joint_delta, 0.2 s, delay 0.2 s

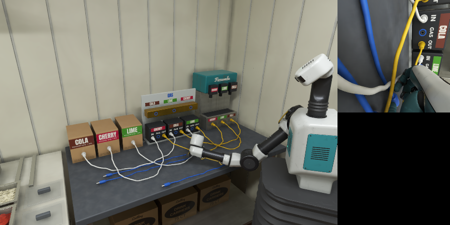R joints 35 -3 65 -59 -86 20, 534 -355 3, -43 -59 -69, 81 -58 -1, 11, tips 17 28 106, 17 66 108, 6 43 74, -10 40 66, -22 39 59. Torso joints 298. Base. Camera 281 941 753, 33 -88 -35, -94 -35 0

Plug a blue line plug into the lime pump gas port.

R500500500500500500493t501505500i501493500m500500500r500500500l501500499 B500500500
